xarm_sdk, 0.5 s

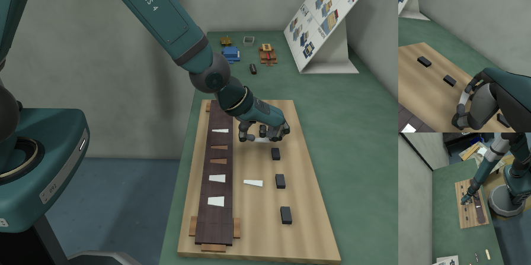R 551 174 27, -1 19 -98, 100 5 0, 18, tips 17 23 107, 17 68 108, 6 44 64. Base. Camera 484 -407 470, -11 81 -58, 99 10 -5
arm.set_servo_cartesian([551.2, 173.7, 27.1, -179.9, -10.8, 92.8])
arm.set_gripper_position(159)
arm.move_thumb(16.7, 23.2, 107.0)
arm.move_index(17.2, 68.3, 108.0)
arm.move_middle(6.3, 44.0, 63.6)
base.move(0.0, 0.0, 0.0)

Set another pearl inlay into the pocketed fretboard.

arm.set_servo_cartesian([471.7, 108.5, 46.3, -180.0, -9.1, 89.3])
arm.set_gripper_position(25)
arm.move_thumb(16.8, 26.5, 105.5)
arm.move_index(18.1, 64.5, 106.9)
arm.move_middle(6.3, 44.0, 65.6)
base.move(0.1, 0.0, 0.0)
